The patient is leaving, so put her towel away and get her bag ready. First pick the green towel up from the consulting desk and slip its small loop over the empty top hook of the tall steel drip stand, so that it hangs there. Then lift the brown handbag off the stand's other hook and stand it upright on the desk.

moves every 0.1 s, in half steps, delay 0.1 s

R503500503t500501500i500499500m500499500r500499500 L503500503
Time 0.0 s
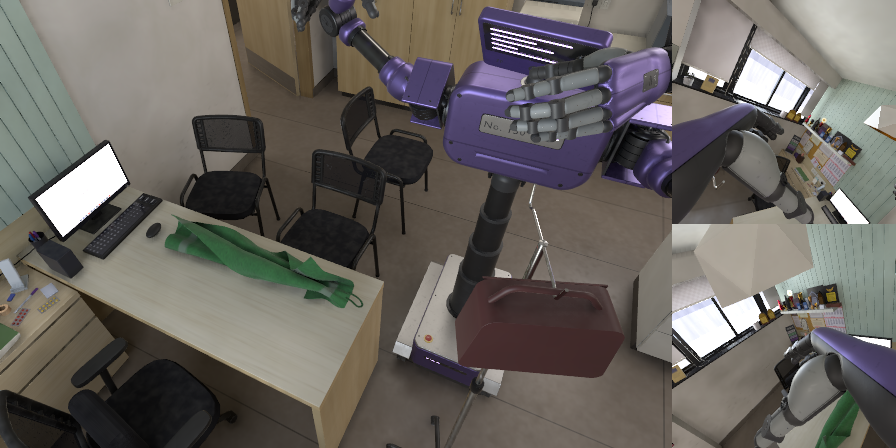C546 R494619567507554416400499492168t526482716i537682718m507683719r478684713l451681680e495674707 L594618461417535543551517584168t526518716i537318718m507317719r478316713l451319680e731695419

R502512496501498503500t500509501i500491501m500491500r500491500l500494504 L510496502499500497500
R499532487505496504500t500512501i500485501m500488500r500488500l500491505 L520494500496498494500
R495558472506492507500t500514501i500487500m500488500r500488500l500494503 L534490497495496491500
R490576461509486508500t500506500i500496500m500495500r500495500l501496502 L544490495493496486500
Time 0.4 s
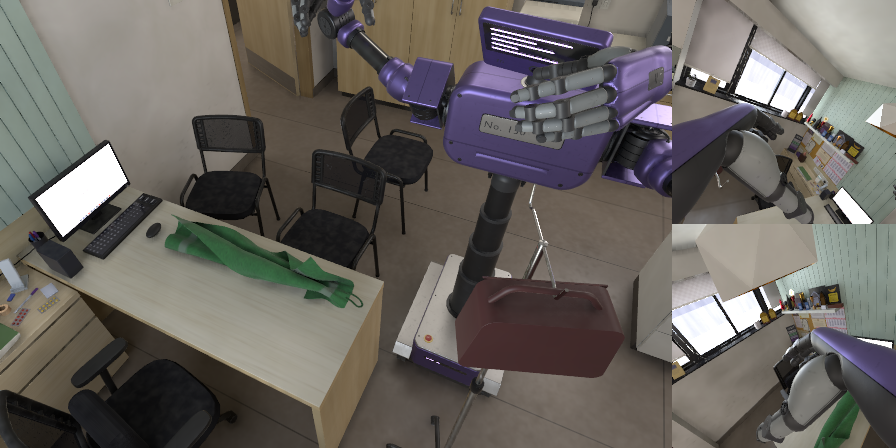C546 R494623565507556417401497490151t526493717i537668720m507672719r478673713l451674684e493676706 L597618461417538542550517585168t526518716i537318718m507317719r478316713l451319680e733694419

R489590454514484508500t500504500i500498500m500495500r500495500l501495502 L554488490492494483500
R487592453516484504500t500503500i500497500m500499500l500498501 L559488488489494480500
R488594456518484503500t500509501i500494500m500498500 L565486491489494480500
R487592458518484503500t499500500i500501500m500498500 L567484489489492480500
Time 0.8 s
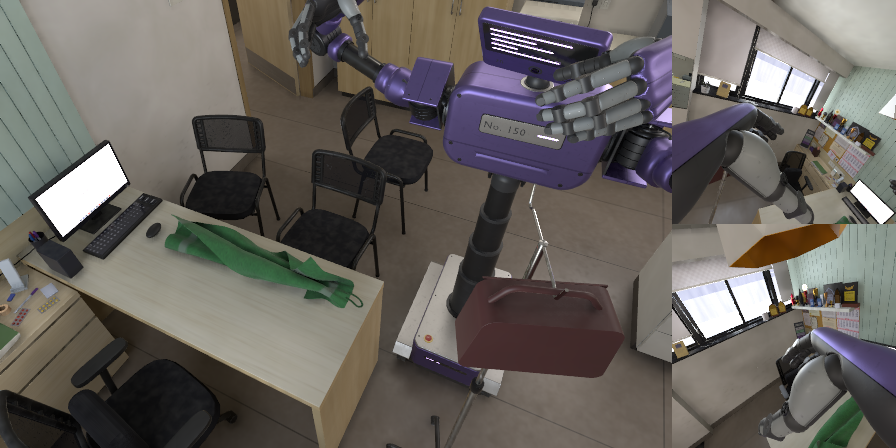C546 R491644554513563424403493477139t527500718i537664719m507667719r478667713l452666687e480688697 L609617457421550535549516586168t526518716i537318718m507317719r478316713l451319680e740685421

R487592458518486503500t500497500i500502500 L566486489488492477500
R485596459518488503500 L563488490488494477500
R487598460518490503500e465528448 L563488490488494477500
R486598461519492501500e467532445 L564488488487492479500
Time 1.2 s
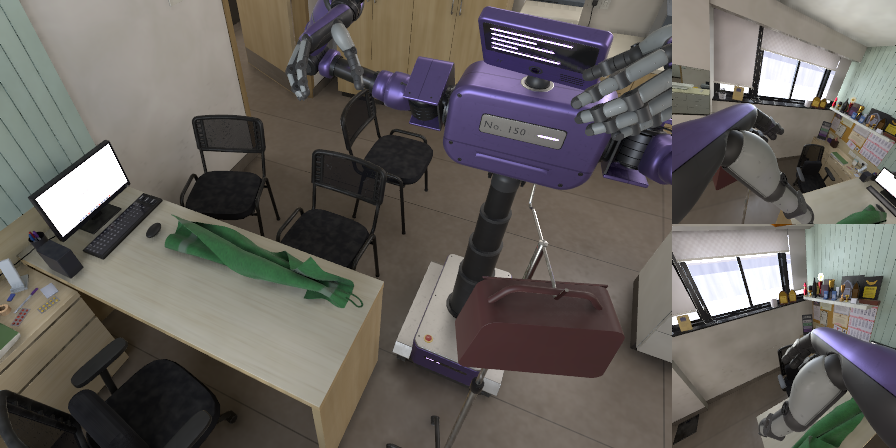C546 R488664545519572434406493466140t526499718i537664719m507666719r478666713l452667687e467701682 L623615453428564527546515587168t526519716i537318718m507317719r478316713l451319680e748674425

R487598464519492501500e471534446 L561488489489494480500e538462523
R488598467518492503500e476542449 L556490491491494481500e546464526
R488598467516494503500e484542456 L548490494492494483500e544468525
R485600468516494503500e492538473 L538492497492494488500e543474522
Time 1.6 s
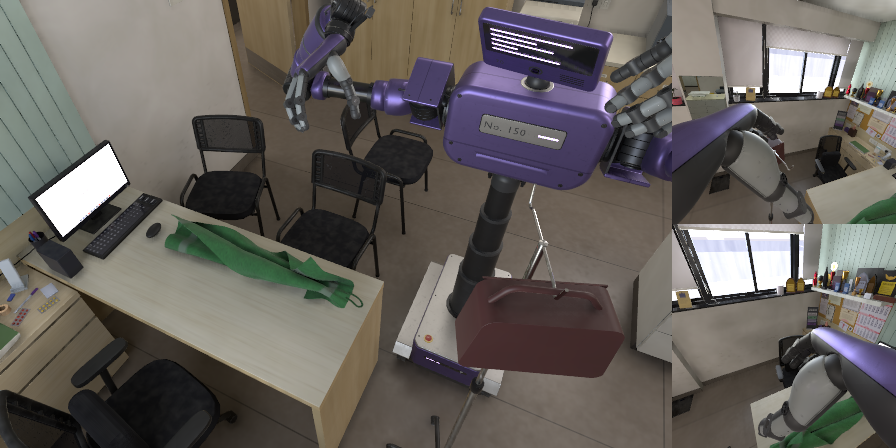C546 R486684536522580444409496459140t526499718i537665719m507665719r478666713l452667687e456717660 L636615450437575519545515588168t526519716i537318718m507317719r478316713l451319680e757664431

R486602466516494504500e496536479 L531492498492496492500e538482518
R488600462516496504500e498530484 L522492500493498495500e526492511
R486598461515498506500 L513496499497498497500e511500505
R485598463513498505500 L506498500
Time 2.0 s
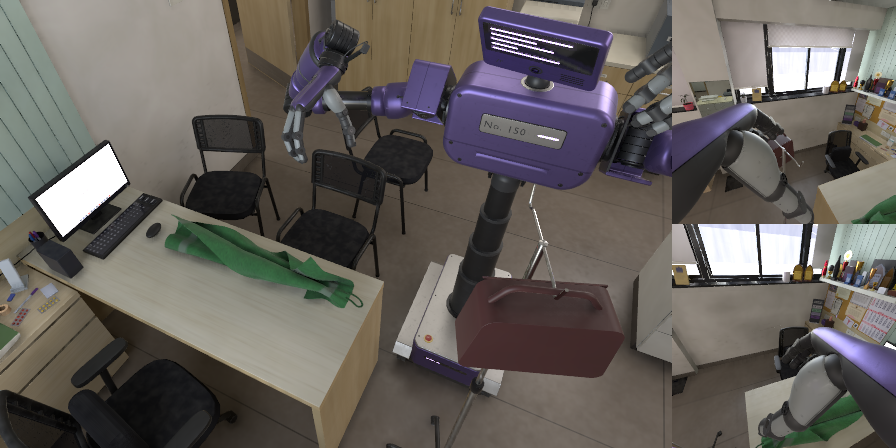C546 R483704528523585452411499455140t526499718i537665719m507665719r478666713l452667687e454731651 L641614448441580515544516588168t526519716i537318718m507317719r478316713l451319680e766657437

R484600465511498505500
R484598467508498506500
R481598468508498508500
R483598469506500507500e507524505
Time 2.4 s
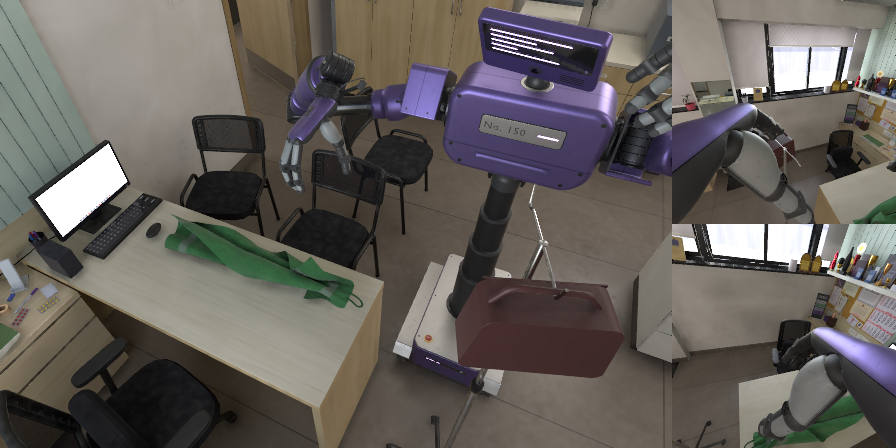C546 R479728519522590462413501452140t526499718i537665719m507665719r478666713l452667687e455740650 L642614448442580515543515589168t526519716i537318718m507317719r478316713l451319680e767656438

R482600471506500507500e507504520
R481600473505500509500e505510513
R480600474502500510500e507526505
R482600475501498509500
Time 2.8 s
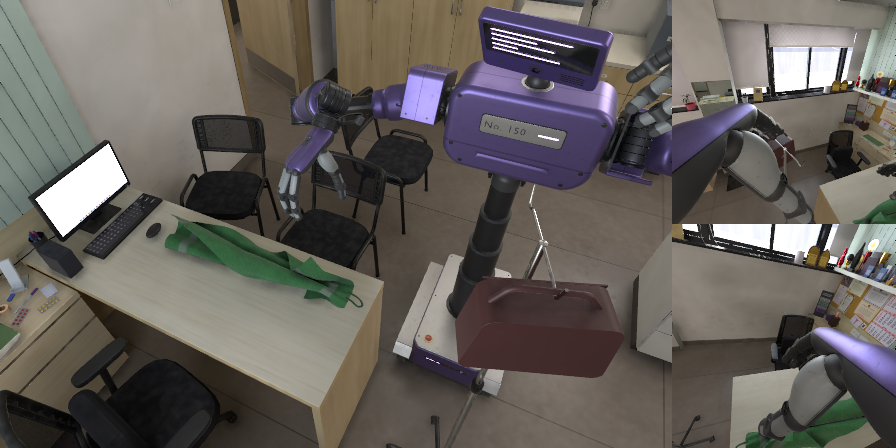C546 R475750511519593468414500449140t526499718i537665719m507665719r478666713l452667687e457745654 L642614448442580515543516589168t526519716i537318718m507317719r478316713l451319680e768656438

R482600477500498511500
R480602481500498511500
R483604484497496512500
R484604487494494515500e522548514
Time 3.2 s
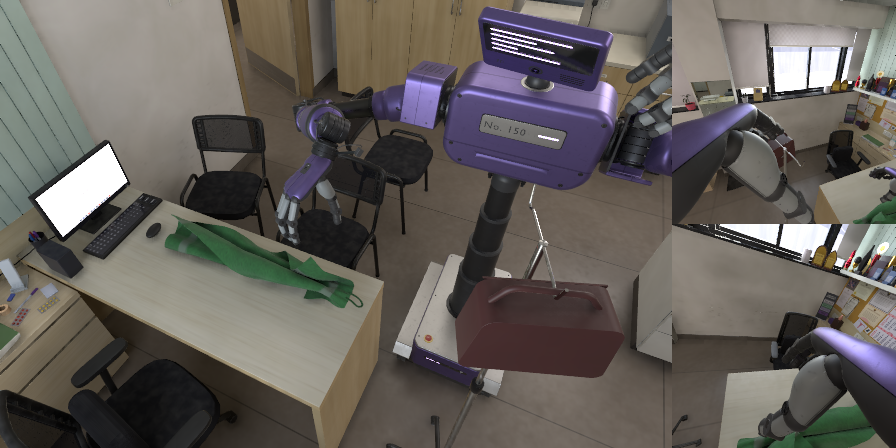C546 R471772505514594470416496446140t526499718i537665719m507665719r478666713l452667687e460754657 L642614448442580515543515589168t526519716i537318718m507317719r478316713l451319680e767656438

R488602493494494515500e523546516
R492596499493492517500e525546517
R495590502493492517500e530556517
R499586508493490517500e541572517
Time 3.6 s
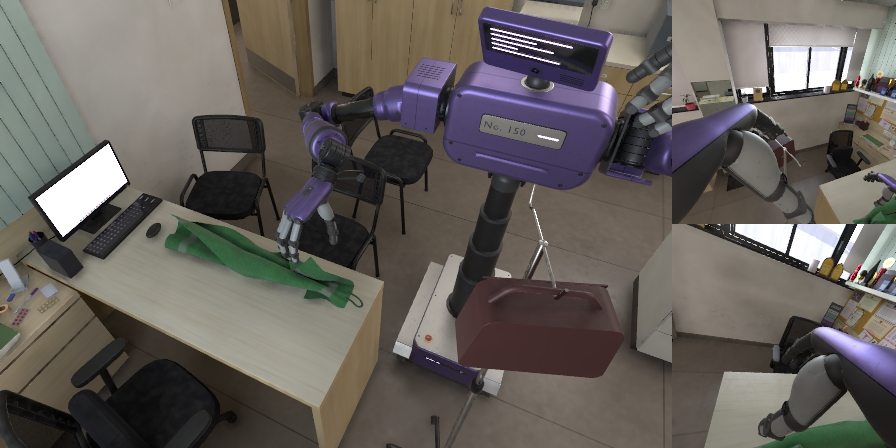C546 R469794502506595468422485440140t526499718i537665719m507665719r478666713l452667687e466762664 L642614448442580515543515589168t526519716i537318718m507317719r478316713l451319680e767656438

R501582513492490518500e547570522
R506580518492490518500e552570526
R510578522492488518500e557568530
R512576527492486518500
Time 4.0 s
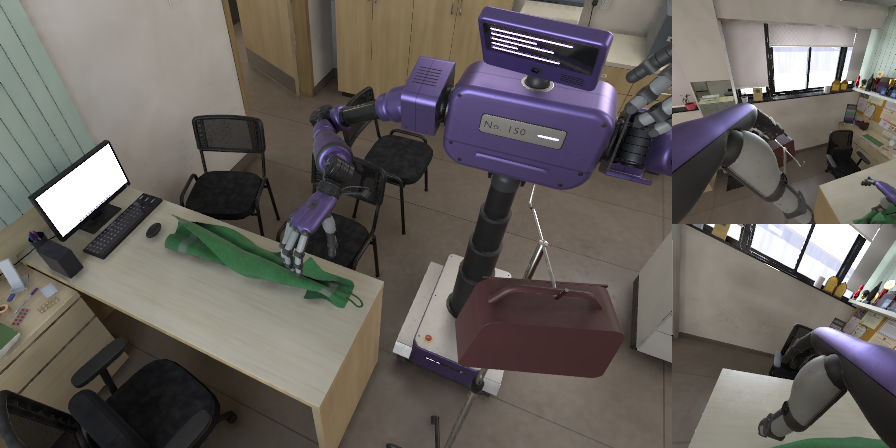C546 R469811504497593464430472434140t526499718i537665719m507665719r478666713l452667687e478774675 L642614448442580515543515589168t526519716i537318718m507317719r478316713l451319680e767656438

R516574533492486518500
R522574540494486519500
R527576544494486519500
R533578551496484520500
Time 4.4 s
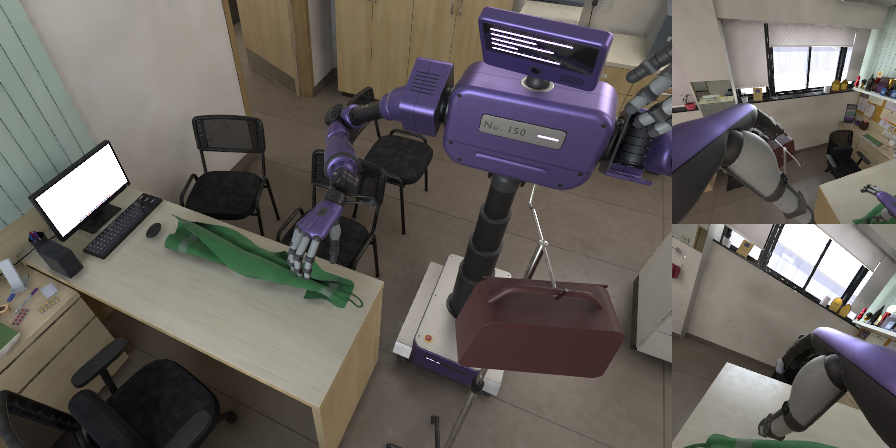C546 R472827510488590458444459428140t526499718i537665719m507665719r478666713l452667687e494783689 L642614448442580515543515589168t526519716i537318718m507317719r478316713l451319680e767656438

R539580558499484519500e560516543
R537574557500486515500e549510534
R531564550502490512500e535510519
R521548537504494506500e512508503
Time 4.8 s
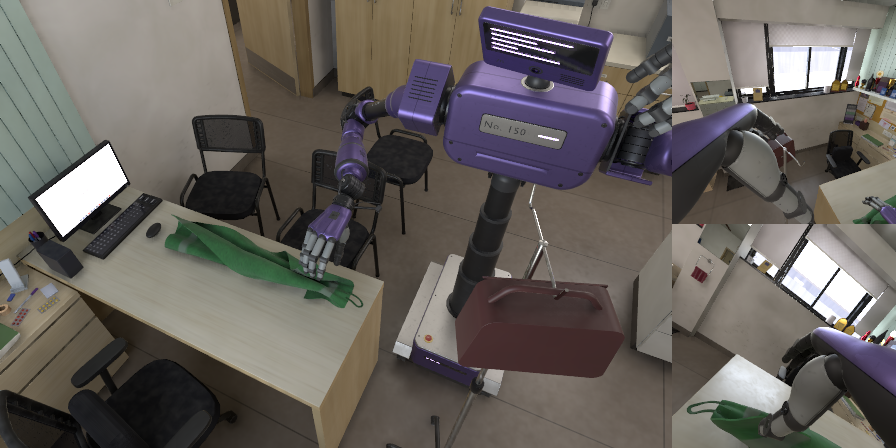C546 R478841520480587454459450424140t526499718i537665719m507665719r478666713l452668687e513786704 L642614448442580515543515589168t526519716i537318718m507317719r478316713l451319680e767656438

R514532523504496502500e491504490
R508516512
hold
R501498503503500499500 L503498503
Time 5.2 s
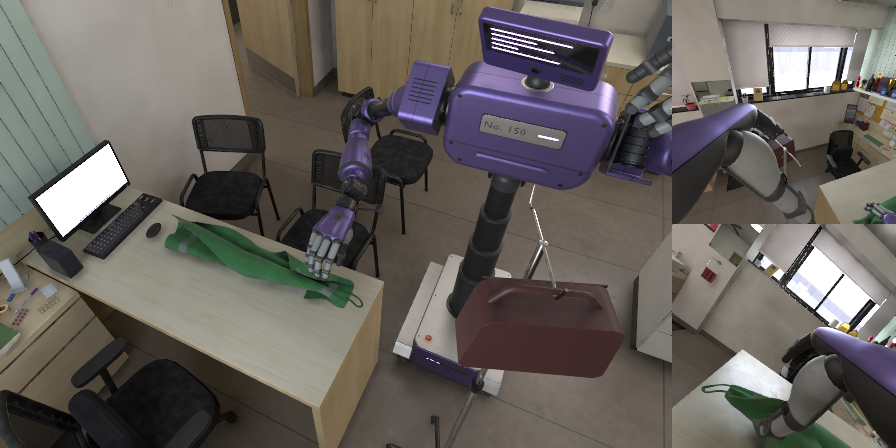C546 R482849525478586454463449422140t526499718i537665719m507665719r478666713l452667687e521787709 L642614448442580515543515589168t526519716i537318718m507317719r478316713l451319680e768656438

hold
hold
L502498505
R503498503 L501498507
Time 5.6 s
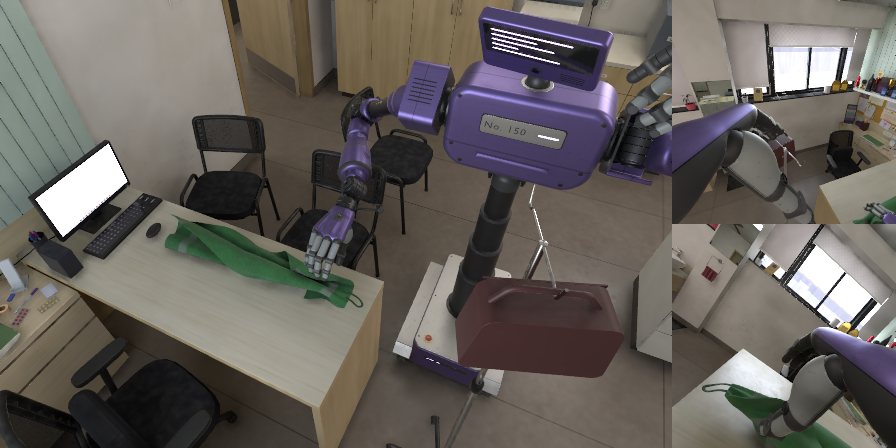C546 R481848525479587455463450422140t526499718i537665719m507665719r478666713l452667687e520786709 L642614448442580515543516589168t526519716i537318718m507317719r478316713l451319680e768656438

L502496510
hold
R503498503
hold
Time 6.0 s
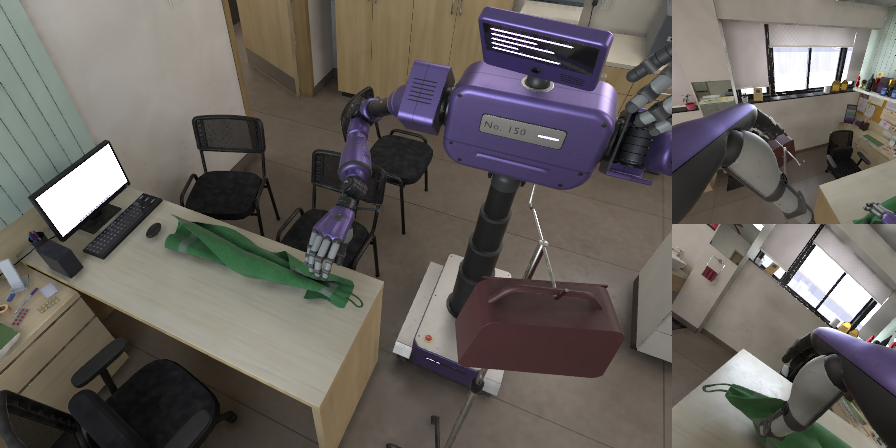C546 R482848525479587455463450422140t526499718i537665719m507665719r478666713l452667687e520786709 L642614449442580514543516589168t526519716i537318718m507317719r478316713l451319680e768656438

hold
R499520497t500503500i500496500m500496500r500496500l500497501
R499544493t500504500i500495500m500495500r500495500l500496502
R498566488500502500500t500504500i500495500m500495500r500495500l500498501
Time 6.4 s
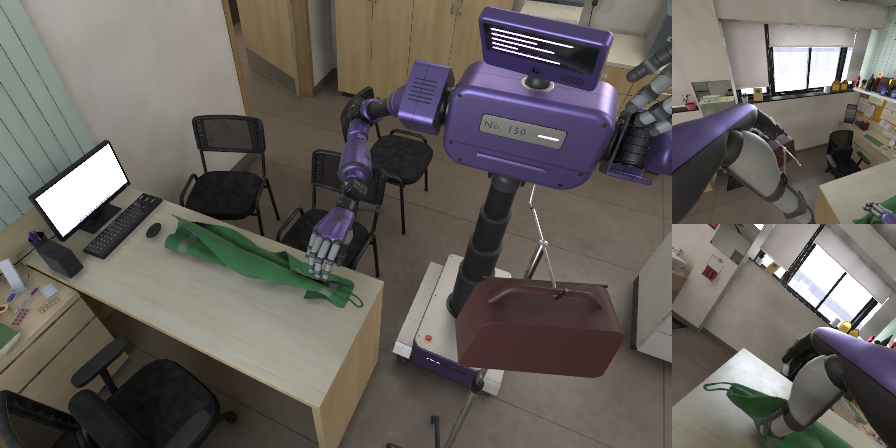C546 R482851525479587455463450421136t527501718i537662719m507663719r478664713l452665688e520787708 L642614449442580515543515589168t526519716i537318718m507317719r478316713l451319680e768656438

R497576488t500504500i500495500m500495500r500495500l500496502
R495576485498502499500t500504500i500495500m500495500r500495500l500498501
R494568482t500503500i500495500m500495500r500495500l500497501e502552449
R493560482t500503500i500495500m500495500r500495500l500497501
